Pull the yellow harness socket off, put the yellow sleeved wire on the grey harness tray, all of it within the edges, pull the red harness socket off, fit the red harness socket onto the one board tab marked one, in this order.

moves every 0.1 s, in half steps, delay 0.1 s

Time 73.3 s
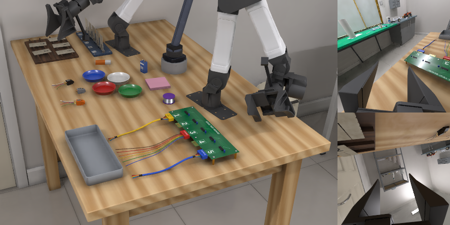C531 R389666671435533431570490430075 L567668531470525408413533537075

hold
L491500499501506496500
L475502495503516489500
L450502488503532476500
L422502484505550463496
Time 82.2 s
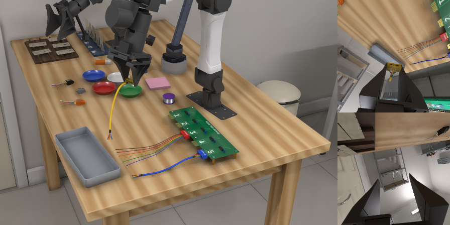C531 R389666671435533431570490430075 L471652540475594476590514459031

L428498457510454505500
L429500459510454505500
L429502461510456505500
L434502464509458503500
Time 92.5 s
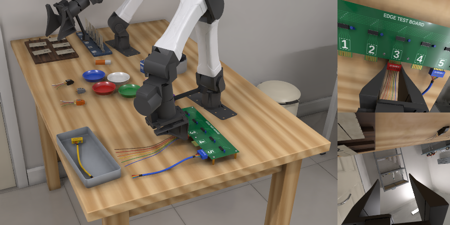C531 R389666671435533431570490430075 L509691532510599505546499411031

L439492439475502527500
L502500499499500498500
L519504519506500492500
L513504515505500494500
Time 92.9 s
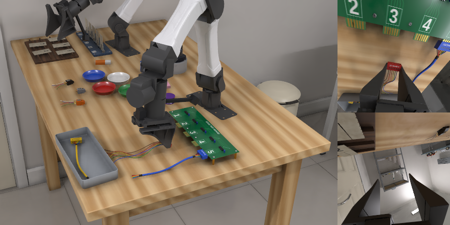C531 R389666671435533431570490430075 L499691522496599491546494411031

hold
hold
hold
hold
L498500520503500495500
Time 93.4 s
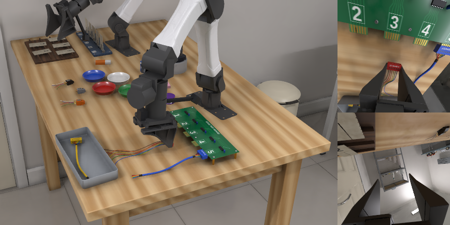C531 R389666671435533431570490430075 L500691523497600492546494411031

L493496538506500492500
L486490563508500487500
L477484581512498486500
L468482592514498483500
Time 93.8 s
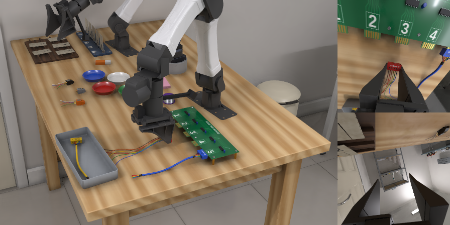C531 R389666671436533431570490430075 L499691530502600496546495411031

L466482599515498481500
L470484599513500481500
L480492596513500481500
L500506573
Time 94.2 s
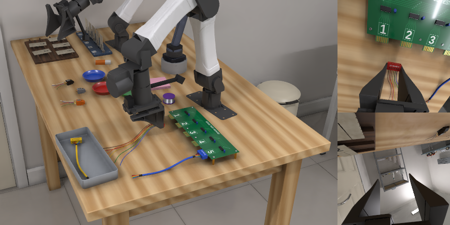C531 R389666671435533431570490430075 L494688547512599504546498411031

L519518548505498494500
L531520532
L529512520
L518506511
